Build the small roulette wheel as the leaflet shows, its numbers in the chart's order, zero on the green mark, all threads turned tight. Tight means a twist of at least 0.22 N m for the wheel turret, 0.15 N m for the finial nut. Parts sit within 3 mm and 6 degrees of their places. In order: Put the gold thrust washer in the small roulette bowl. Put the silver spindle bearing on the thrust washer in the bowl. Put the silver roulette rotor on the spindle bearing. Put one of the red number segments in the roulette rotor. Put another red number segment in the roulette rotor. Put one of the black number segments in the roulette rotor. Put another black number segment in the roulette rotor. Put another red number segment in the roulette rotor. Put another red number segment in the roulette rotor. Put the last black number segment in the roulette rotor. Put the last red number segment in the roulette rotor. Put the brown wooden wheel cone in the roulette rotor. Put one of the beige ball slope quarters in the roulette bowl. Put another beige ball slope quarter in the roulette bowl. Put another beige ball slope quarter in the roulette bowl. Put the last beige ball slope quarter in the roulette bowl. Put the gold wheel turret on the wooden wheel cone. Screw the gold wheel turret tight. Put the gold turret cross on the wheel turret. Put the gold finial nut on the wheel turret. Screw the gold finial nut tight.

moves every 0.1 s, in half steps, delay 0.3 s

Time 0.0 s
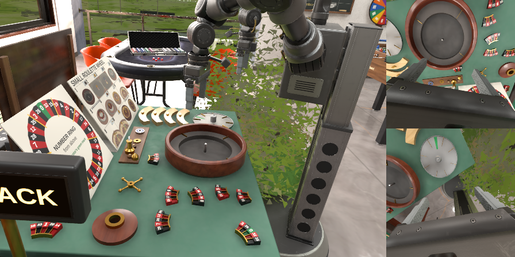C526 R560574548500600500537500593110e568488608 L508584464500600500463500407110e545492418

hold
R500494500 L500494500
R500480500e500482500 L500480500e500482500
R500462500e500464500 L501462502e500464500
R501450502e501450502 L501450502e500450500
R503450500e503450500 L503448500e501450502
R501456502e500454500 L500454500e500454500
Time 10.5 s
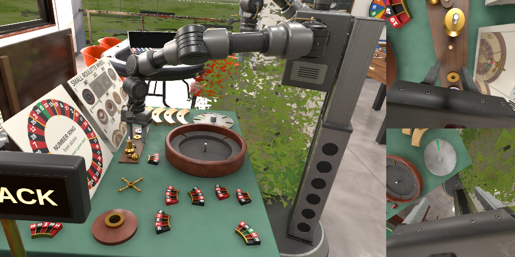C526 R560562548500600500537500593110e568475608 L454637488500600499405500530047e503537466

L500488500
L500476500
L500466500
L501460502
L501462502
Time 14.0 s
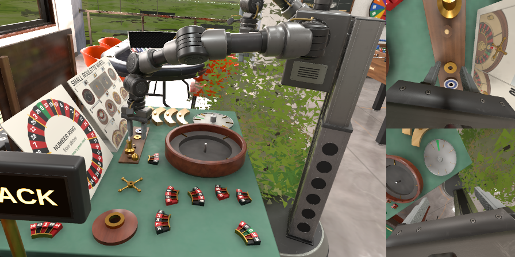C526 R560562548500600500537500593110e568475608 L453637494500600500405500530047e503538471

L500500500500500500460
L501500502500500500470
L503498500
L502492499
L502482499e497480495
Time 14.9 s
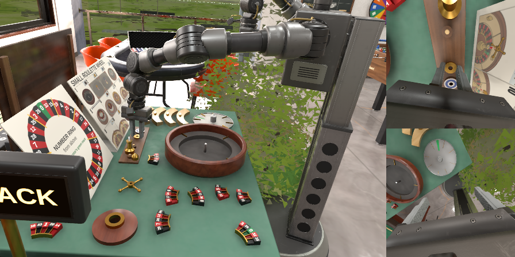C526 R560562548500600500537500593110e568475608 L453636494500600500405500530027e503537471

L570430474
L593438468500500497500
L610454461e536464398
L619468460e541474399
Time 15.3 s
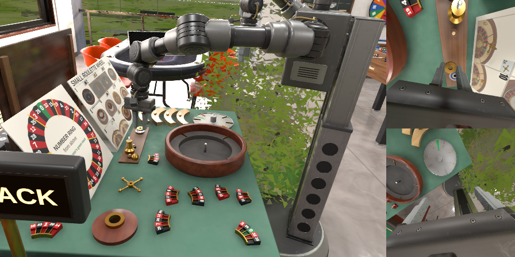C526 R560562548500600500537500593110e568475608 L457624493499600500405499530027e504528462

L622482457e545486404
L623490459e544498414
L623496459e545502421
L619498460e543504433
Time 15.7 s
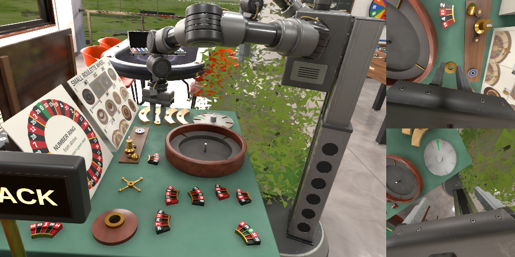C526 R560562548500600500537500593110e568475608 L477614486499600500405499530027e510520441

L610498461
L597498468
L579498473
L562498480
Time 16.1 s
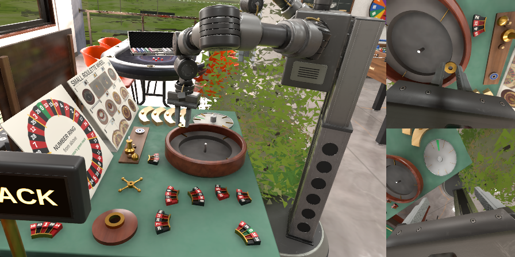C526 R560562548500600500537500593110e568475608 L501613478499600500405499530027e519520425

L542498487
L526500491
L512506496
L504514499
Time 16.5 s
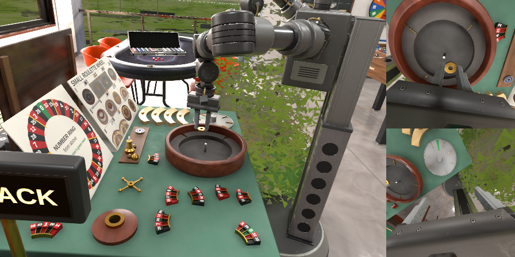C526 R560562548500600500537500593110e568475608 L517612472500600500405500530027e526522417

L500516500
L500514500
hold
hold
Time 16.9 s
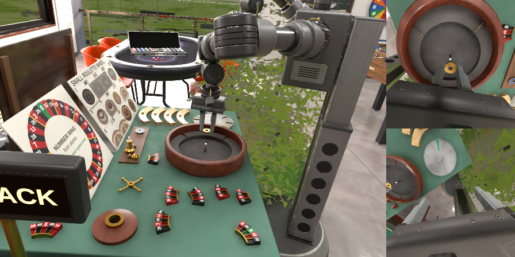C526 R560562548500600500537500593110e568475608 L521613471500600500405500530027e527523416

hold
hold
hold
hold
L500506500
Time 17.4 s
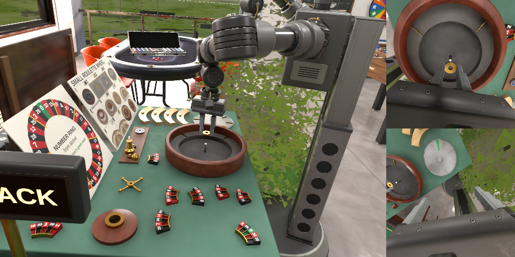C526 R560562548500600500537500593110e568475608 L521615471500600500405500530027e526524416

L500516500
L503530500
L503538500
L502538499
L500532500
L501522502e496506505
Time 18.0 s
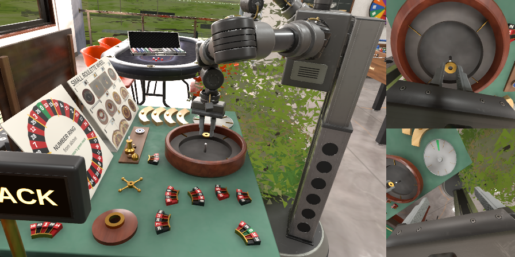C526 R560562548500600500537500593110e568475608 L521618471500600500405500530027e526525416

L501514502e496502505
L500508500e497502502
L500508500e497504502
L500504500
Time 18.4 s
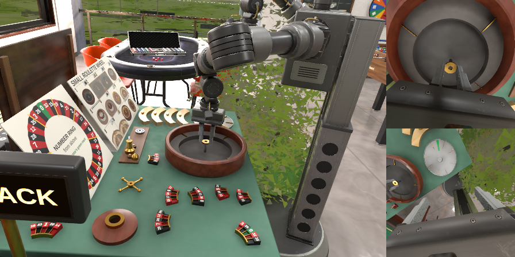C526 R560562548500600500537500593110e568475608 L521624471501600500405501530027e525528417

hold
hold
hold
hold
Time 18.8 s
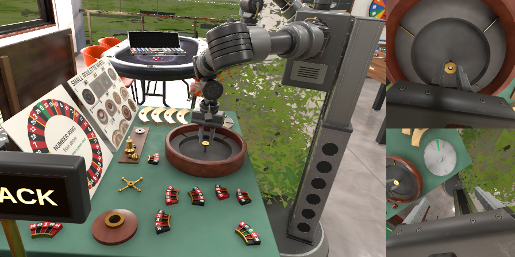C526 R560562548500600500537500593110e568475608 L521626471500600500405500530027e524529418

L500504500
L500512500
L500524500
L500530500
L500528500
L500522500
